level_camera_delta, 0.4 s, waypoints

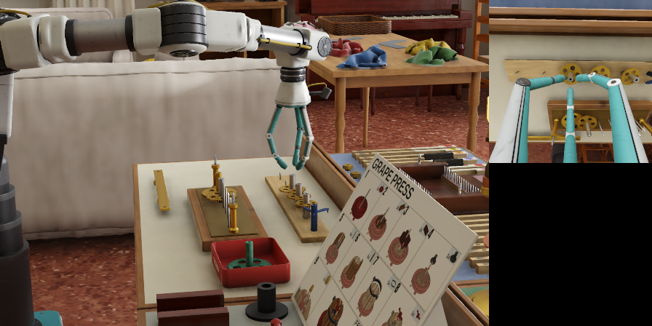R 108 516 1904, 0 100 0, -36 0 -93, 26, tips 0 -19 199, 17 10 200, -17 9 200. Camera 616, 0 26 97, 100 2 0

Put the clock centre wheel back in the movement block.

R500531499500500500499t500501500i499500500m500500500
